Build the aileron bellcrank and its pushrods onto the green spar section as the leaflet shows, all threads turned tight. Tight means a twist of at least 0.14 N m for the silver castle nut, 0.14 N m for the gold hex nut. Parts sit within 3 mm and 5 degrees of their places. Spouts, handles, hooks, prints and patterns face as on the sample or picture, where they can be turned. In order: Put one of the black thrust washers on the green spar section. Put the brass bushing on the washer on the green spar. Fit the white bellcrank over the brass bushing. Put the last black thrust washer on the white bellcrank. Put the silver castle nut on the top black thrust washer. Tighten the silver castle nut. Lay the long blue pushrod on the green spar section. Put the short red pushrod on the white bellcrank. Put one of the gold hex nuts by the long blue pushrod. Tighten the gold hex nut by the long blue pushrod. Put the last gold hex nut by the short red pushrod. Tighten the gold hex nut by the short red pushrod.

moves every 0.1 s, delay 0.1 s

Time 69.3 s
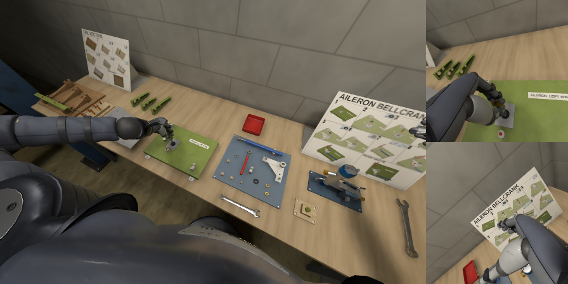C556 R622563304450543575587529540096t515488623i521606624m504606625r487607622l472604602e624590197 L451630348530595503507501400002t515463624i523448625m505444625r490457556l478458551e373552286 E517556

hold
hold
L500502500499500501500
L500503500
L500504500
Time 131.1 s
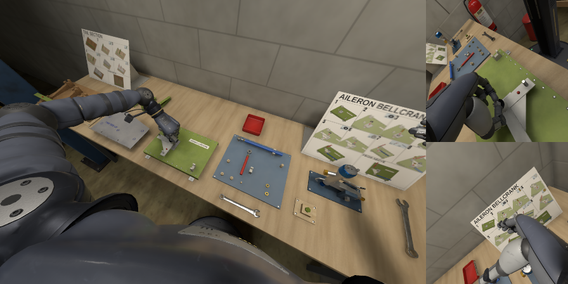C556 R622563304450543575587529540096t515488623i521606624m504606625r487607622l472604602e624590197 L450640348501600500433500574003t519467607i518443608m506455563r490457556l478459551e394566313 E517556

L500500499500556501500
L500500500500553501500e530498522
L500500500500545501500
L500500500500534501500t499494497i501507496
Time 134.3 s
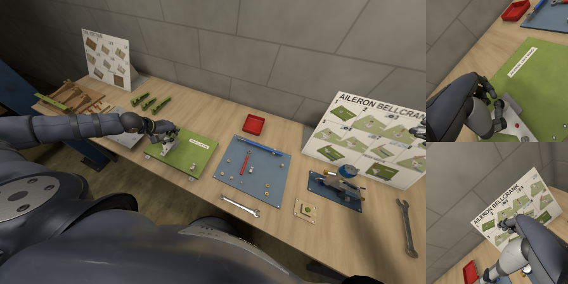C556 R622563304450543575587529540096t515488623i521606624m504606625r487607622l472604602e624590197 L449640349500600499442499418009t518470606i517435608m506457574r490460566l479461560e374558289 E517556

L500499501501464500500
L500500501501456500500e513514519
L500500500500448500500
L500499500500445500500
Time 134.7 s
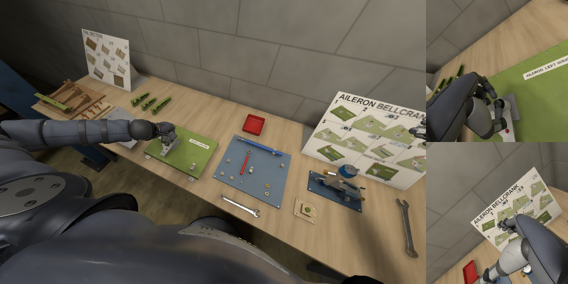C556 R622563304450543575587529540096t515488623i521606624m504606625r487607622l472604602e624590198 L449640349501600500497500400009t518470606i517435608m506457574r490460566l479461560e379564297 E517556

L500500499500448501500
L500501499499456501500
L501501499499468501500e523515520
L500500499499484501500
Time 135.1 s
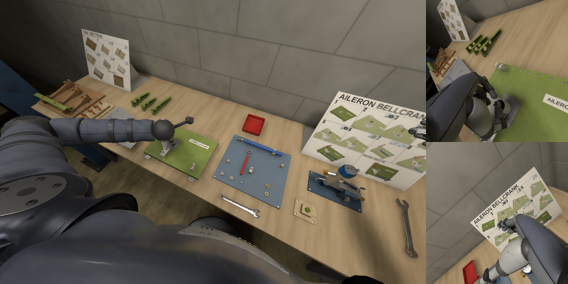C556 R622563304450543575587529540096t515488623i521606624m504606625r487607622l472604602e624590197 L449640349501600500563500422009t518470606i517435608m506457574r490460566l479461560e390574307 E517556

L500500499
L500500500500499500500
Lt500495500i501505500
L500500500
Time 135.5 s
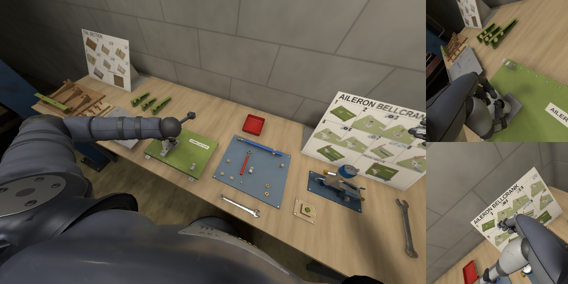C556 R622563304450543575587529540096t515488623i521606624m504606625r487607622l472604602e624590197 L449640349500600500570500428009t518470606i517435608m506457574r490460566l479461560e391574308 E517556

Li501505500
Lt500503500i501505500
Li500505500
Lt500502499i500501499
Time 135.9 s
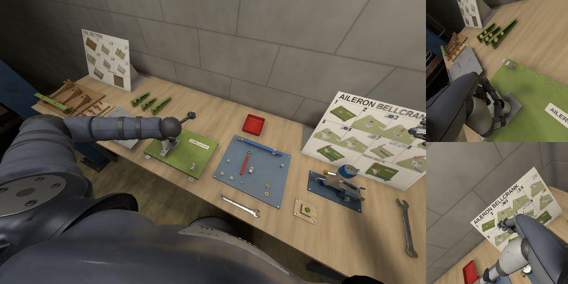C556 R622563304450543575587529540096t515488623i521606624m504606625r487607622l472604602e624590197 L449640348500600500569500428004t518468607i519441608m506457574r490460566l479461560e391574308 E517556

Lt500496498i500503497m500500499r500500499l500500499
Lt500492497i501506496m500500497r500500497l501500497
Lt501491497i502508496
Lm500500497r500500497l501499497
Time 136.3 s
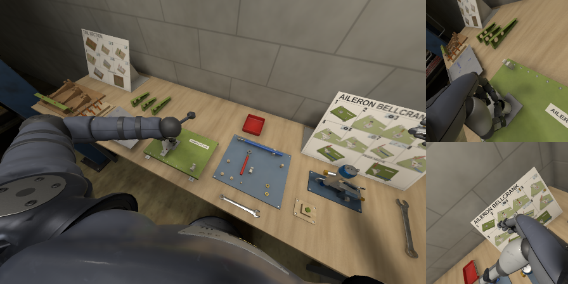C556 R622563304450543575587529540096t515488623i521606624m504606625r487607622l472604602e624590197 L449640348500600500569500428002t518467606i518443607m506457572r490460564l479461558e391574308 E517556

Lt501491496i502509495m500500497r500500497l501499497
Li501510495m500500497
Lm500500497r500500497l500500498
Lm500500497r500500497l500500498
